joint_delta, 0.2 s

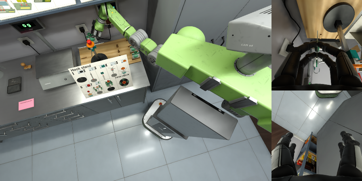R joints 2 8 75 23 130 134 39, 579 -210 142, 0 0 -100, 0 100 0, 126, tips 18 -74 147, 18 74 147, -18 74 147, -18 -74 147. L joints 80 44 34 27 2 -103 0, 72 880 218, -44 38 -81, -64 -77 -1, 0, tips 18 8 144, 18 -6 145, -18 -6 147, -18 8 147. Torso joints 823. Base. Camera -322 165 1032, 24 20 -95, 58 -81 -2

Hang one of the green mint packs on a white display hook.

L503463530522504487484500t500498499i500503498m500512495r500488495 B500500500
